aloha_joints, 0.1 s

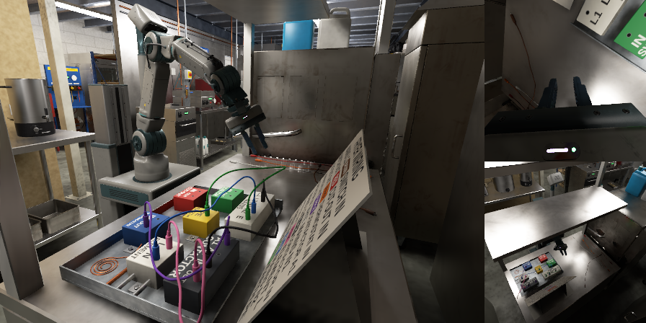R joints 13 14 -5 102 28 48 22, 590 -90 175, 41 21 -89, -72 -52 -46, 28. Torso joints 438. Base. Camera 865 -839 356, -39 88 -28, 91 41 1
[0.234, 0.238, -0.082, 1.775, 0.481, 0.834, 0.379, 0.25, 0.438, 0.000, 0.000, 0.000]

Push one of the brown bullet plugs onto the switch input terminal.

[0.183, 0.284, -0.049, 1.752, 0.541, 0.843, 0.496, 0.25, 0.438, 0.000, 0.000, 0.000]
